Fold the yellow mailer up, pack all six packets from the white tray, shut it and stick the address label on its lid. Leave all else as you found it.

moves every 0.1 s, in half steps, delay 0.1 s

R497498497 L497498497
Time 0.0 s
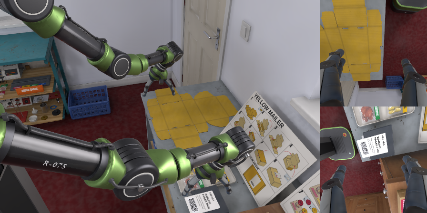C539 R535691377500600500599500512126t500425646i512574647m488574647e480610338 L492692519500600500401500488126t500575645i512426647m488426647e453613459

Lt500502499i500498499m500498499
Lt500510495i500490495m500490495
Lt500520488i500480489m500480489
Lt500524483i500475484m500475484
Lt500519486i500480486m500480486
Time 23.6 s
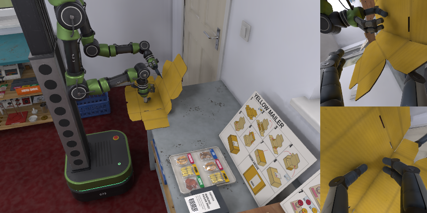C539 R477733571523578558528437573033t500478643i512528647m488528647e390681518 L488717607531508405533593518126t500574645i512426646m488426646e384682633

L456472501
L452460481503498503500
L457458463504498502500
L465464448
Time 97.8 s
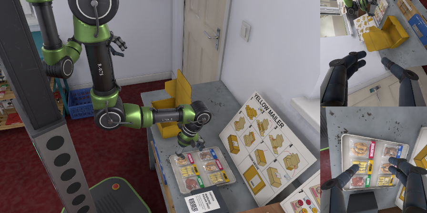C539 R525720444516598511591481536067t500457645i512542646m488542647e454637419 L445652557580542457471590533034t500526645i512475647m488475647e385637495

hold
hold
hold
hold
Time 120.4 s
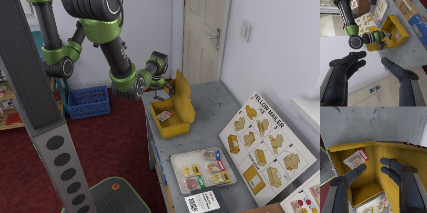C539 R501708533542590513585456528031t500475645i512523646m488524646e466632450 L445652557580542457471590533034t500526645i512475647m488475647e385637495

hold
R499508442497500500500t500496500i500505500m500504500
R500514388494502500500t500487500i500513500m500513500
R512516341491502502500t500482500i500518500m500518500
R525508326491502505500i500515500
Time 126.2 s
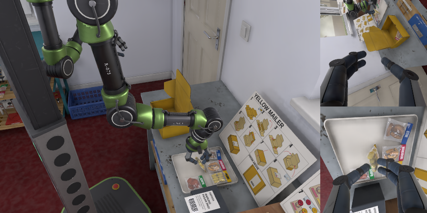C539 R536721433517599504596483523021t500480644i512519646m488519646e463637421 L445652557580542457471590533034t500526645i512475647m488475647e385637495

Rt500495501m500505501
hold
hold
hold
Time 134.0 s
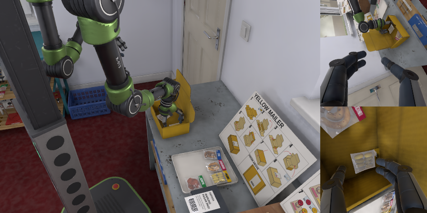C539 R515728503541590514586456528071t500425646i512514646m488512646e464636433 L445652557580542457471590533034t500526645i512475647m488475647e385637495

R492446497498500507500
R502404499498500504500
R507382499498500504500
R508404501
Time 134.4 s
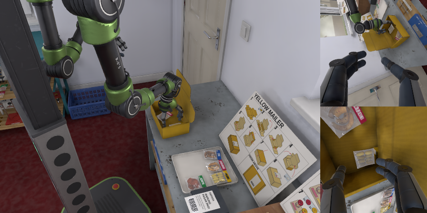C539 R514716503538592513587460528071t500425646i512514646m488512646e463637431 L445652557580542457471590533034t500526645i512475647m488475647e385637495

R504442499
R502476499498500501500
hold
hold
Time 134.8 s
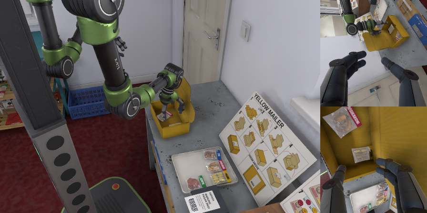C539 R515709503537592512587461529071t500425646i512514646m488512646e463637430 L445652557580542457471590533034t500526645i512475647m488475647e385637495

hold
R488496450497500500500t500505500i500524501m500523501
R478496399494502500500t500512500i500528501m500531500
R481500351493502501500
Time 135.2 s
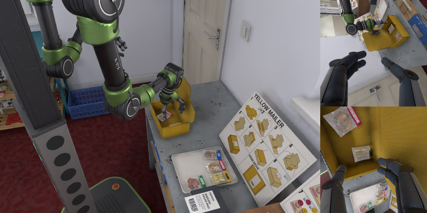C539 R514709498537592511588461529081t500430646i512529647m488527648e461637426 L445652558580542457471590533034t500526645i512475647m488475647e385637495

R495506331491504502500t500510499
R512514326491504505500t500510500
R527522327491504508500t500511500m500502500
R533528329491504511500t500512500
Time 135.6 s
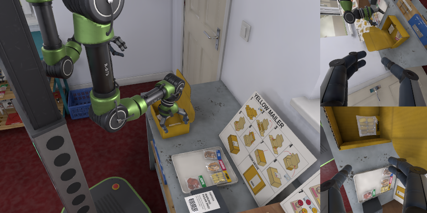C539 R515711472535593507589465529081t500443646i512542647m488542646e450637414 L445651557580542457471590533034t500526645i512475647m488475647e385637495

R538532331492504512500t500511500i500501500
R540534331493506514500t500499500i500501500m500499500
R542534330495506515500t500503500i500497500m500496500
R542534330496506517500t500503500i500501500m500501500
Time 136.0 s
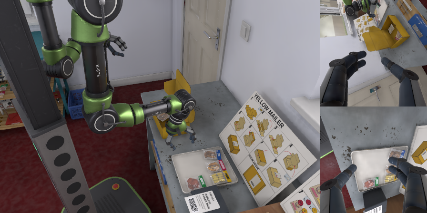C539 R521716446528596504592472528075t500450646i512542647m488542647e445637415 L445652557580542457471590533034t500526645i512475647m488475647e385637495

R543534331499506520500t500504500m500501500
R543534331500508521500t500504500
R543532337503508521500t500503500i500497500m500497500
R532522379500506516500t500509499i500492499m500493499
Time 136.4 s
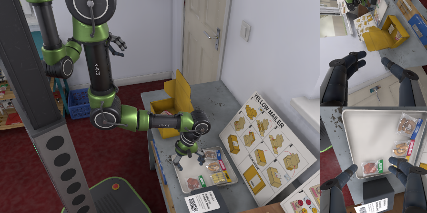C539 R528721421518598504595482524070t500455646i512542647m488542647e453637420 L445652557580542457471590533034t500526645i512475647m488475647e385637495

R517512426t500501500i500499500m500499500
Ri500503500m500503500
Rt500497500
hold
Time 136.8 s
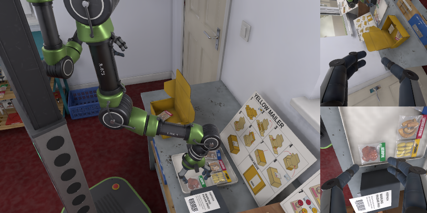C539 R530723412514599504596486523068t500457646i512541647m488541646e458637420 L445652557580542457471590533034t500526645i512475647m488475647e385637495

hold
R500500500500500500500
hold
R501512507499500508500
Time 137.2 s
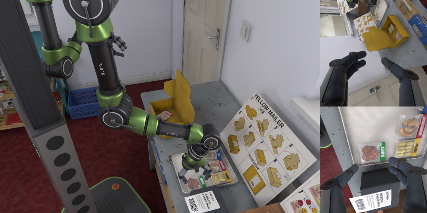C539 R531723412514599503596486523069t500456645i512542647m488542646e458637420 L445652557580542457471590533034t500526645i512475647m488475647e385637495

R502530520494502524500
R501546526494502532500
R500554521494502529500
R499548511496500520500
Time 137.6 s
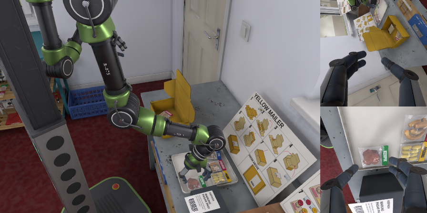C539 R531729415501600500597499522069t500456645i512542646m488542646e469637420 L445652557580542457471590533034t500526645i512475647m488475647e385637495

R498538504
R497526500
R496516498
hold
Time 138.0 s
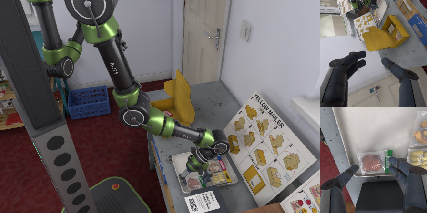C539 R530734416496600499597504523069t500456645i512542646m488542646e475636420 L445652557580542457471590533034t500526645i512475647m488475647e385637495

R497504500
hold
hold
hold
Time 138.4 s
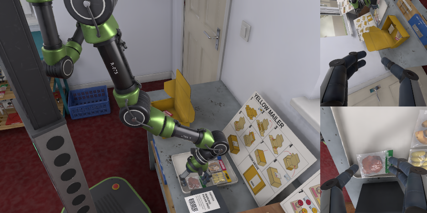C539 R530734416497600499597503523069t500456645i512542646m488543646e475636420 L445652557580542457471590533034t500526645i512475647m488475647e385637495

hold
Rt500508500i500491500m500491500
R499500498500500497500t500512500i500488500m500488500
Rt500512500i500488500m500488500
R496502498502500496500t500499500i500488500m500488500
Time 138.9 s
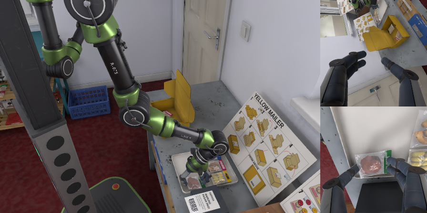C539 R530734416498600499597502523056t500462646i512536647m488536647e474636420 L445652557580542457471590533034t500526645i512475647m488475647e385637495

Ri500488500m500488500
R499504498502500496500t500505499i500498500m500498500
Rt500514498i500496499m500496499
R496502498500500497500t500521496i500493498m500493498
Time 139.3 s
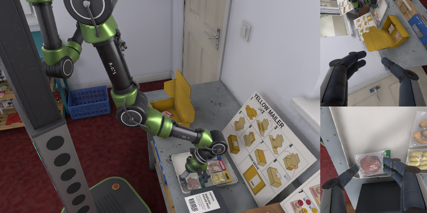C539 R530734416500600500597500523052t500461645i512531647m488531646e472636420 L445652557580542457471590533034t500526645i512475647m488475647e385637495

R497486500502500496500t500519496i500491498m500491498
R500470500500500494500t500519496i500489498m500488498
R506456500502500490500i500487497m500487497
R511448501504500486500i500486497m500486497
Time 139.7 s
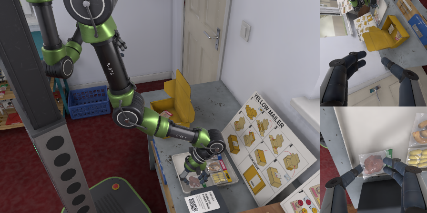C539 R530731416504600501597496523037t500473644i512527646m488527646e468637420 L445652557580542457471590533034t500526645i512475647m488475647e385637495

R518448503504500483500t500512498i500486497m500486497
R527448506504500483500t500511498i500491499m500490499
R534454508504500483500t500509498i500494499m500493499
R539460508502500485500t500505500i500497501m500495500
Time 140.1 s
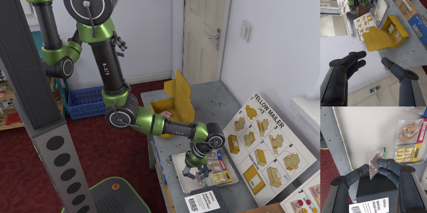C539 R534723417512599503597487522014t500485642i512515644m488516644e463637420 L445652557580542457471590533034t500526645i512475647m488475647e385637495

R538468507t500501501i500499501m500498501
R535476506t500495503i500505502m500504502
R524484506t500494502
Rt500490503i500509502m500509502
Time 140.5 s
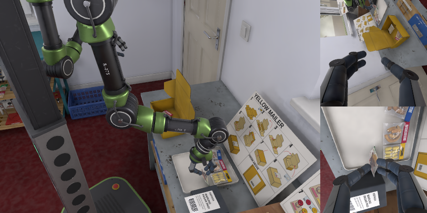C539 R540719418517599503596483522017t500483644i512517645m488517645e465637420 L445652557580542457471590533034t500526645i512475647m488475647e385637495

hold
hold
hold
hold
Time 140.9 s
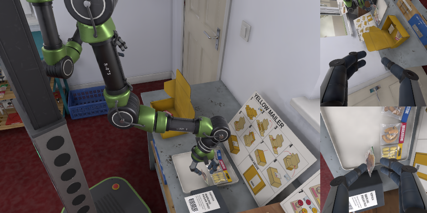C539 R541719418517599504596483522030t500476646i512523646m488523647e465637420 L445652557580542457471590533034t500526645i512475647m488475647e385637495

R511498504502490499500t500499500i500501500
R522498507502482496500
R522510507
R511526504
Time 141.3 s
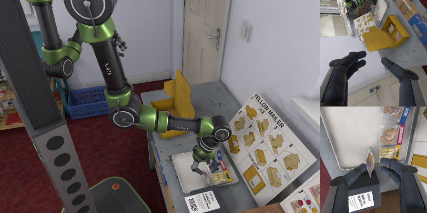C539 R543719419518598505594482528031t500475646i512524647m488523647e467637420 L445652557580542457471590533034t500526645i512475647m488475647e385637495

R503536500
R500538500
R500528500
hold
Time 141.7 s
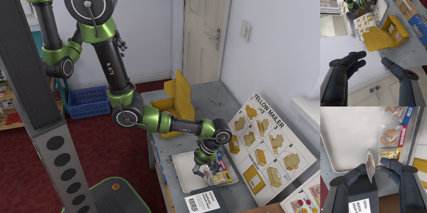C539 R544724419518598506594481530031t500475646i512524647m488523647e469637420 L445652557580542457471590533034t500526645i512475647m488475647e385637495

hold
hold
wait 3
R493500498t500505500i500495500m500495500
R489500496
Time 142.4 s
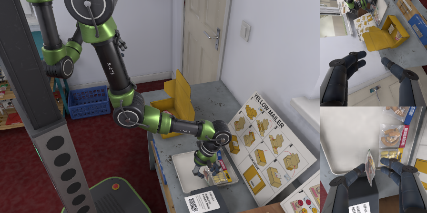C539 R544725419518598506594481530031t500475646i512524647m488523647e469637420 L445652557580542457471590533034t500526645i512475647m488475647e385637495

R486500496t500505500m500494500
R488500495t500505500i500495500m500494500
Rt500505500i500495500m500494500
R493498498t500505500i500495500m500494500
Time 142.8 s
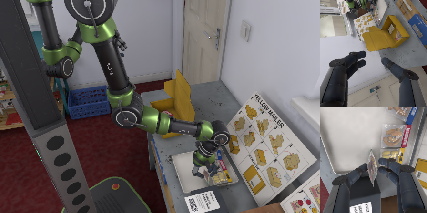C539 R542725419518598506594481530019t500481646i512518647m488517647e468637420 L445652557580542457471590533034t500526645i512475647m488475647e385637495

R493482501t500506500i500495500m500494500
R487464506t500501500i500498500m500499500
R482438519t500507497i500496498m500495497
R477426531t500512494i500491496m500490495
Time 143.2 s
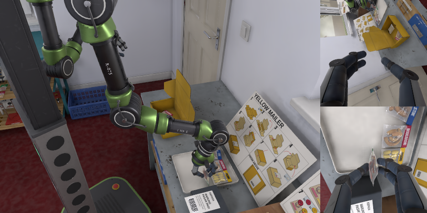C539 R541723419518598506594481530014t500483647i512516647m488514648e465637420 L445652557580542457471590533034t500526645i512475647m488475647e385637495

R480438528t500517492i500488495m500486494
Ri500488495
R494484508
Rt500514494
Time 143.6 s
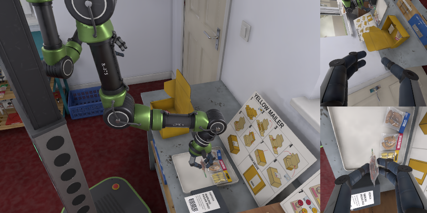C539 R538714423518598505594481530011t500486645i512515646m488514647e461637420 L445652557580542457471590533034t500526645i512475647m488475647e385637495

hold
hold
R478484554498498489500
R458468609496496480500
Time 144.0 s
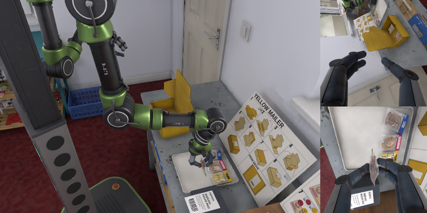C539 R539714423518598506594481530011t500486645i512515646m488514647e460637420 L445652557580542457471590533034t500526645i512475647m488475647e385637495

R441454656495494473500
R435448672498494470500
R434448676502496469500
R435448674507496472500
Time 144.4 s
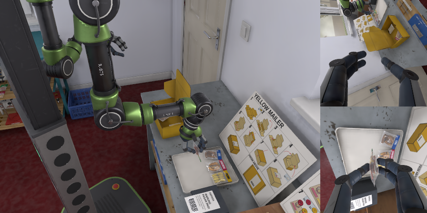C539 R531707446531595503589469533011t500486645i512515646m488514647e449637417 L445652557580542457471590533034t500526645i512475647m488475647e385637495

R438450675511498477500
R441452675514498480500
R442462676517500485500
R445474679518500487500
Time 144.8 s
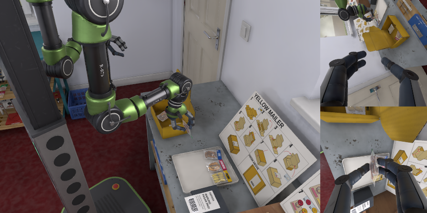C539 R522700472544590507584457532011t500486645i512515646m488514647e451637414 L445652557580542457471590533034t500526645i512475647m488475647e385637495

R448490679517500493500
R452508681516500497500
R462538675
R473568660
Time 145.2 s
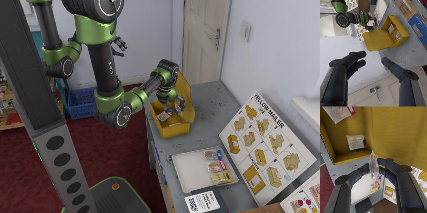C539 R514698500548587514582450528011t500486645i512515646m488514647e459637425 L445652557580542457471590533034t500526645i512475647m488475647e385637495

R486588614
R497596566
R503598527503500500500
R507596508
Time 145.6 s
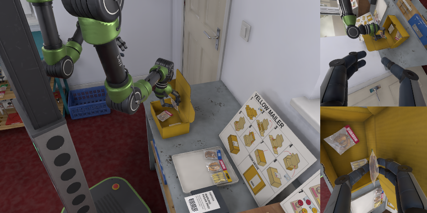C539 R511712518548587515582450527011t500486645i512515646m488514647e465635438 L445652558580542457471590533034t500526645i512475647m488475647e385637495

R506584500
R503566497
R502542499
R499522498
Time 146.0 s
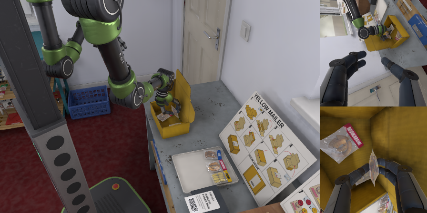C539 R512724518548586515582450527011t500486645i512515646m488514647e467634442 L445652557580542457471590533034t500526645i512475647m488475647e384637495

R499508498
hold
hold
Rt500496499i500499500m500499500
Rt500488502i500499500m500499500
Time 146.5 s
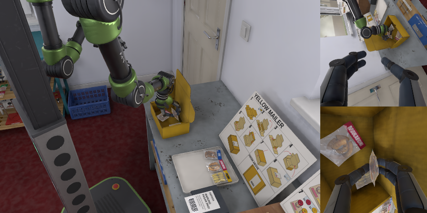C539 R512726518548587516582450527012t500486645i512515646m488514647e467634442 L445652557580542457471590533034t500526645i512475647m488475647e385637495

Rt500483504i500499500
Rt500483503i500501500m500500499
Rt500483502i500501500m500501500
Rt500483501m500501500
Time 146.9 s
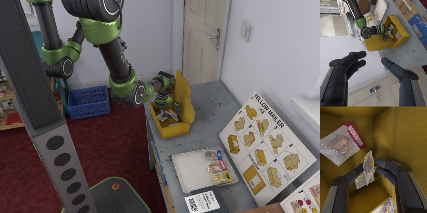C539 R512726518548587516582450527028t500468648i512515646m488513646e467634442 L445652557580542457471590533034t500526645i512475647m488475647e385637495

Rt500483500
Rt500484499
Rt500487499
Rt500491500
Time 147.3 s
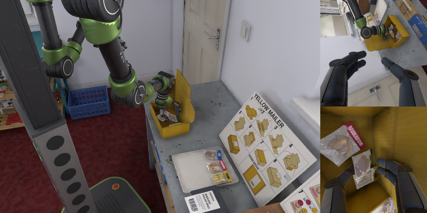C539 R512726518548587516582450527049t500448648i512515646m488514646e467634442 L445652557580542457471590533034t500526645i512475647m488475647e385637495

Rt500493500
Rt500494500
Rt500494500
Rt500494499
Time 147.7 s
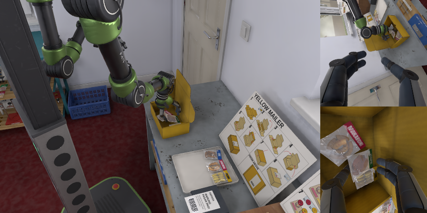C539 R512726518548587516582450527058t500439648i512515646m488514646e467634442 L445652557580542457471590533034t500526645i512475647m488475647e385637495

Rt500494499
Rt500493499
hold
R495502497498500504500t500494499
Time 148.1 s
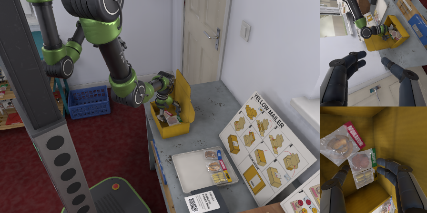C539 R512726518548587516582450527066t500431647i512515646m488514646e467634442 L445652557580542457471590533034t500526645i512475647m488475647e385637495

R490504495497500508500t500495498
R490504495496500514500t500496499
R493496495495500515500
R495470497
